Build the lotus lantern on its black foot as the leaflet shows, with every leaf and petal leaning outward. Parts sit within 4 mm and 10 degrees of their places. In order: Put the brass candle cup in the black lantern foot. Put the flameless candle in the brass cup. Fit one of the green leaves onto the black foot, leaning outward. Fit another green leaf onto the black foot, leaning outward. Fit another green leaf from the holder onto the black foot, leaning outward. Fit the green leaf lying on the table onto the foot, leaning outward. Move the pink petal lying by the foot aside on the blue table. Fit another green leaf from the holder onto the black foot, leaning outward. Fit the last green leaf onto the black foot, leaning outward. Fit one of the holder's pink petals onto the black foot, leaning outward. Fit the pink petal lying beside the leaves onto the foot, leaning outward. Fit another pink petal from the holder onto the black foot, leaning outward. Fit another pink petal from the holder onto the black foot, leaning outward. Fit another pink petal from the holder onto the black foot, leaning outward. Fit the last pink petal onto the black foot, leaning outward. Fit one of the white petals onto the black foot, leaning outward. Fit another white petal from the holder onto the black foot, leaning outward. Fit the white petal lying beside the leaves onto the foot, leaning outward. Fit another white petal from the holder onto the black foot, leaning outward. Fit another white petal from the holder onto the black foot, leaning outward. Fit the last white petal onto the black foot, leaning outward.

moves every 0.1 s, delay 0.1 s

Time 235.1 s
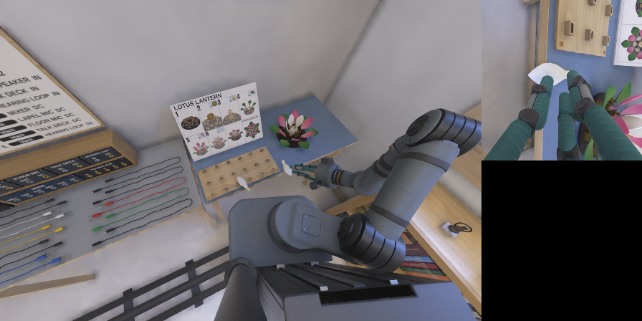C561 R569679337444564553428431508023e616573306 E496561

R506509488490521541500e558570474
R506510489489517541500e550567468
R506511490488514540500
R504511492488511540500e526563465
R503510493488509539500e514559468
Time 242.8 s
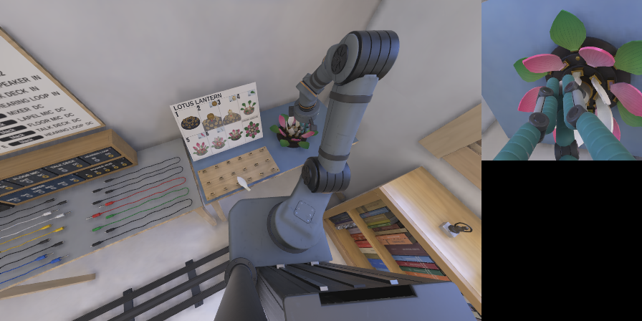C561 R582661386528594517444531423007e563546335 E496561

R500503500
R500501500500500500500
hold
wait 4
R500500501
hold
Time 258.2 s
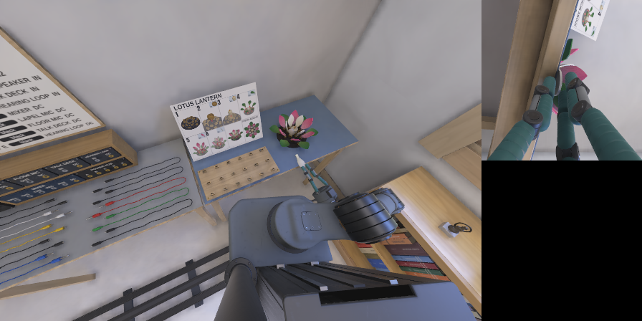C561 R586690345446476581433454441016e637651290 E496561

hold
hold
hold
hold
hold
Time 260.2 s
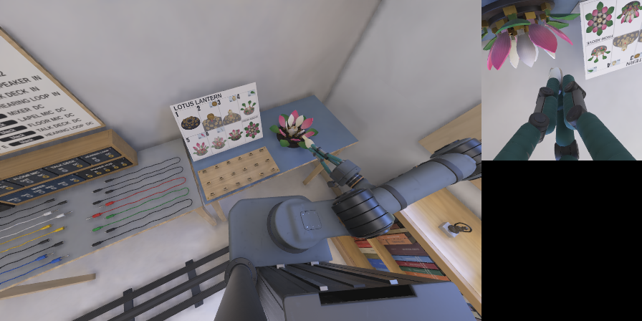C561 R585654354446518582432548445007e643585301 E496561

R500483511506494474500e454452498
R499481512506492469500e451449492
R499479516507488462500e444444486
R500480520506483458500e441449482
R501482521506480457500e446459482
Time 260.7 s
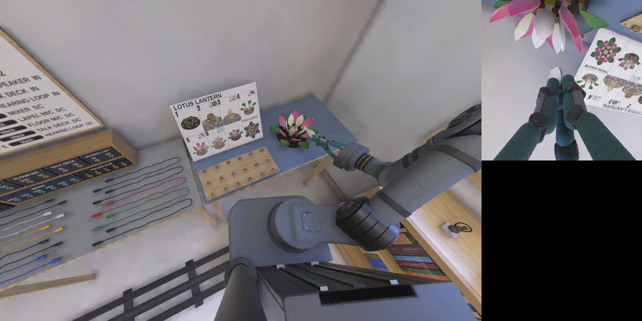C561 R585644361450540577481582446007e617556299 E496561

R502486522506478458500e455471488
R502490523505476458500e463481494
R503495524503473460500e471488502
R503498523501470462500e478494510
R504502524500468464500
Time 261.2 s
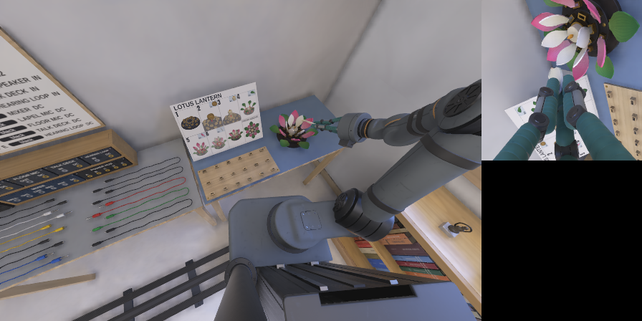C561 R586637373462569562566567467007e594541295 E496561

R504506525499466465500
R504512525498465467500
R504516524496463470500
R505521523494462473500
R505526522492461475500
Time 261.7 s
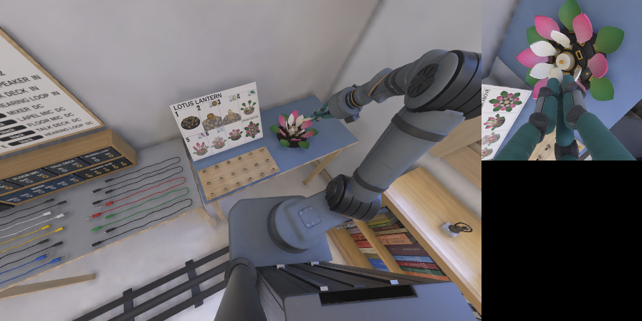C561 R588641386478589540596512524007e587542310 E496561

R505528519492464478500
R504528515492468482500
R503526509494478488500
R502524505497489495500
R501517501499497499500
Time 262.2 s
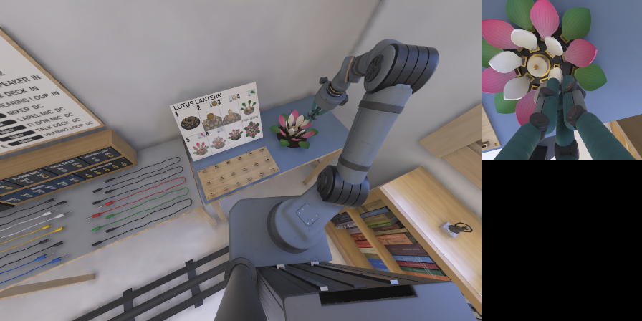C561 R590655397495598518563489577007e583552335 E496561

R501508499
R500502498
hold
hold
hold
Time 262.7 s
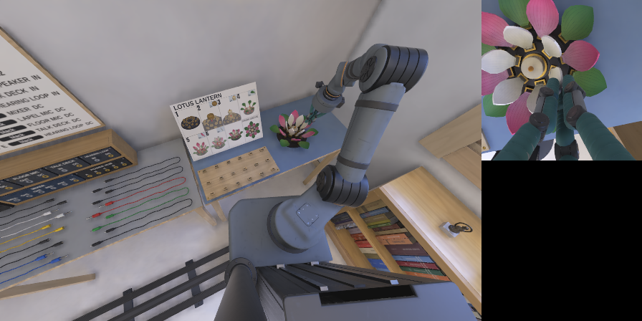C561 R590658397495598518562489578007e583553336 E496561

R500504499499501499500
R500506499
R500506500499500499500
R501505500
R501505500
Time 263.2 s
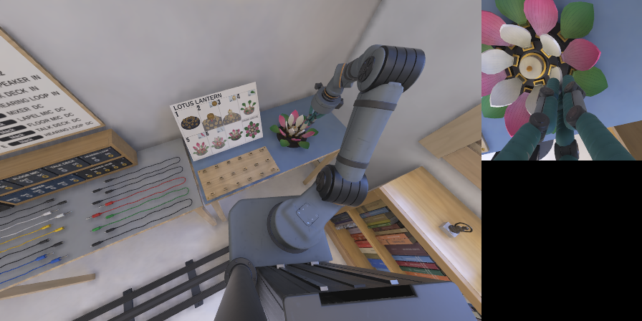C561 R590660397497599517562489578006e583554337 E496561

R500506500
hold
hold
R500503500
R500499500
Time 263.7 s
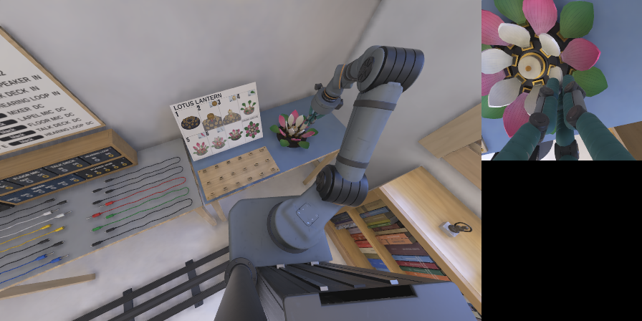C561 R591660397496598517562489577007e583554337 E496561

R500497500
R500495500
hold
R499499500
hold
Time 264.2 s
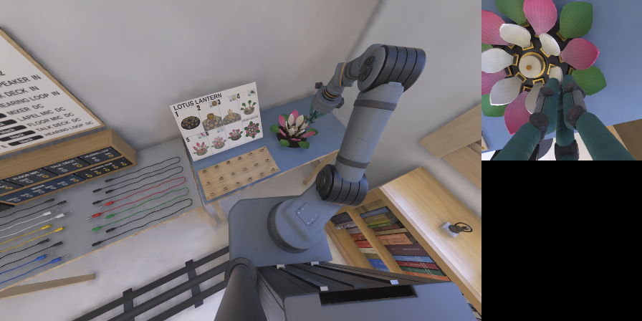C561 R591659397497599517562489577007e583553336 E496561

hold
R500501501498500500500
R500503502496500501500
R500504502
R500504500
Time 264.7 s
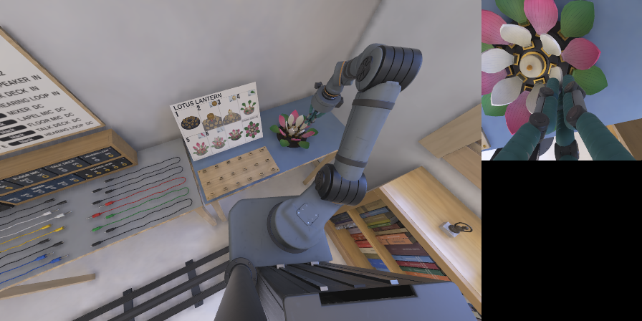C561 R590660397496599513562493578007e583555339 E496561

R500504499
R500505500
hold
hold
hold
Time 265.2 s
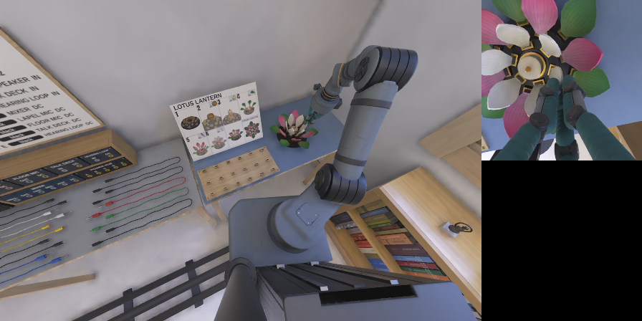C561 R590662397496599513562493578007e583556340 E496561

hold
R501503500500499501500
R502505500501499502513
R502505500501500502500
hold
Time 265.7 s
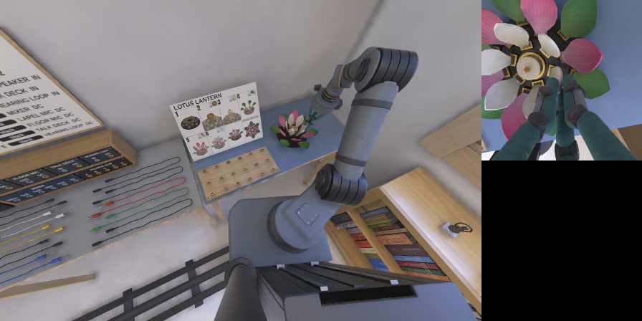C561 R591663397494599514562493578012e584556340 E496561

hold
hold
hold
R500493499
R501484497
R503477493499503501500
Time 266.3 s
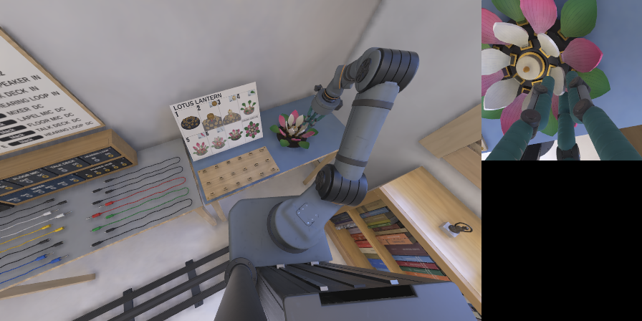C561 R591662397494599514562493578020e584556339 E496561

R504473486498507501522
R507474473496517501500
R511478460495526501540e502482468
R513482452494530501540
R514485447493531501540
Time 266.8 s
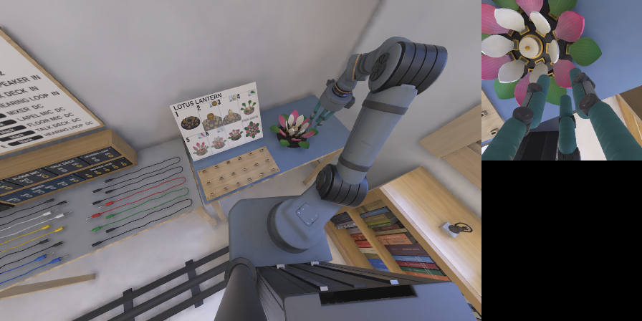C561 R594649385495599511579497562035e584548327 E496561

R514488447493532501540
R514491447493533500540
R513497452494531499538
R510503461495526499500
R506509475496518500500
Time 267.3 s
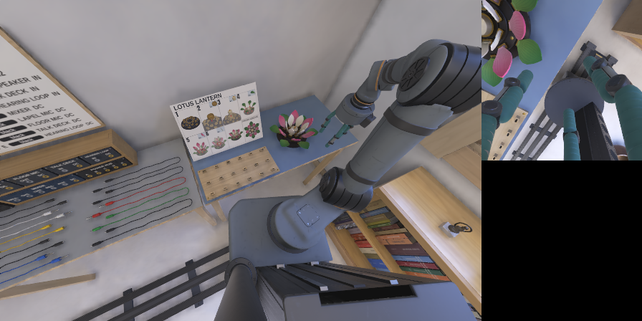C561 R602644358499600503600501507080e583540309 E496561

R504512486497510500500
R502509494
hold
hold
hold
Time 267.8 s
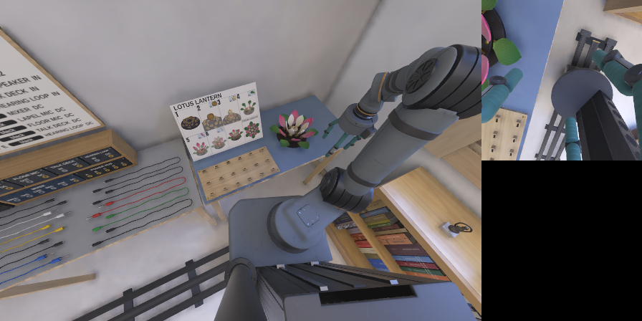C561 R604647350499600500599501489100e584540307 E496561

hold
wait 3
R500500500500501500500
hold
hold
hold
